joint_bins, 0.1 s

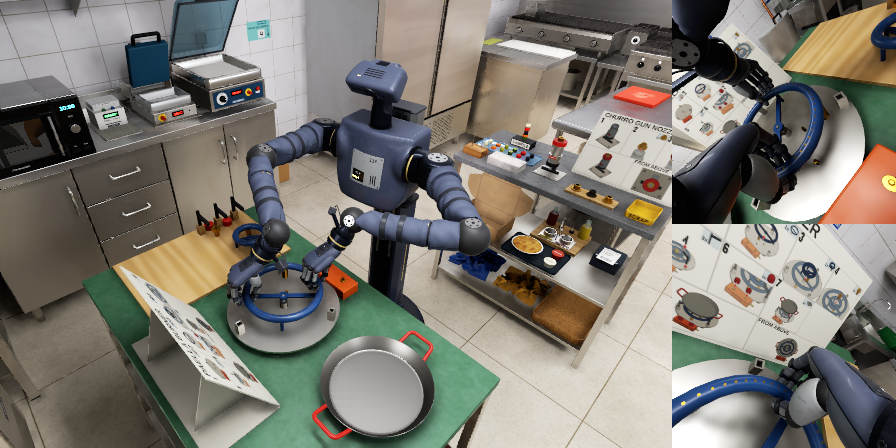R joints 97 0 -109 59 -112 77 -87, 686 -4 953, 0 0 -100, 88 -48 0, 15, tips 15 30 124, 21 60 125, 4 59 125, -13 57 122, -27 56 109. L joints 90 46 -95 120 58 -62 54, 502 96 954, 1 1 -100, -88 48 0, 19, tips 15 -29 124, 21 -62 125, 4 -63 126, -12 -65 122, -28 -62 110. Torso joints 674. Base. Camera 1199 688 1819, -65 -49 -59, -61 79 2

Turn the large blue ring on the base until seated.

128 129 128 130 130 135 139 1 128 128 128 128 128 128 128 128 128 128 128 128 128 128 128 128 132 128 123 140 137 105 11 128 128 128 128 128 128 128 128 128 128 128 128 128 128 128 128 128 128 128
